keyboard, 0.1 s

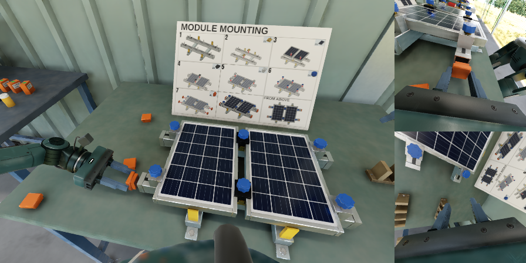R 406 245 270, 8 86 50, -46 -41 79, 46. L -199 458 289, 90 40 -17, -19 0 -98, 39. Base. Head 8 43. Camera 509, 0 68 73, 100 0 0

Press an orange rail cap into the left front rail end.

L> d1 x38
